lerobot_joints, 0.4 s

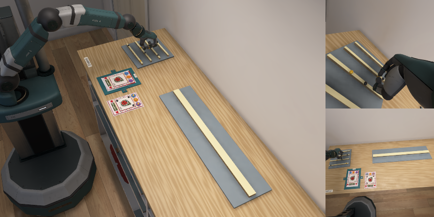R joints -92 42 71 30 0, 23 711 49, 0 1 -100, -3 100 1, 0, tips 18 36 106, 19 56 108, 6 44 69. Torso joints 470. Base. Camera 1304 180 1063, -62 29 -73, 43 90 0
{"j1.pos": -91.7, "j2.pos": 42.2, "j3.pos": 70.7, "j4.pos": 29.7, "j5.pos": -0.1, "grip.pos": 0, "thumb_x.pos": 17.7, "thumb_y.pos": 35.8, "thumb_z.pos": 106.0, "index_x.pos": 18.6, "index_y.pos": 56.0, "index_z.pos": 107.8, "middle_x.pos": 6.5, "middle_y.pos": 44.1, "middle_z.pos": 68.7, "t1.pos": 470.4, "forward.pos": 0.0, "left.pos": 0.0, "turn_left.pos": 0.0}

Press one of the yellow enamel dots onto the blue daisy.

{"j1.pos": -88.0, "j2.pos": 28.4, "j3.pos": 93.7, "j4.pos": 20.9, "j5.pos": -0.1, "grip.pos": 0, "thumb_x.pos": 17.9, "thumb_y.pos": 37.6, "thumb_z.pos": 105.2, "index_x.pos": 18.8, "index_y.pos": 54.4, "index_z.pos": 107.0, "middle_x.pos": 6.4, "middle_y.pos": 44.2, "middle_z.pos": 68.7, "t1.pos": 470.4, "forward.pos": 0.0, "left.pos": 0.0, "turn_left.pos": 0.0}
